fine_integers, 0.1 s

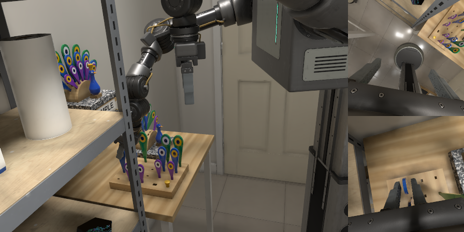R 618 -167 114, 41 -16 -90, -35 -94 0, 24. L 362 139 440, 0 0 -100, 0 -100 0, 110. Base. Camera 382 836 663, 2 -93 -38, -100 1 -8
61798,-16653,11440,29338,-5364,6746,2426,36158,13925,43995,31409,27,5,11000,0,0,0

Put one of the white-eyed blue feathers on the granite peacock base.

61904,-16696,11421,29407,-5407,6785,26,36180,13875,43986,31411,26,4,11000,-5,-1,0
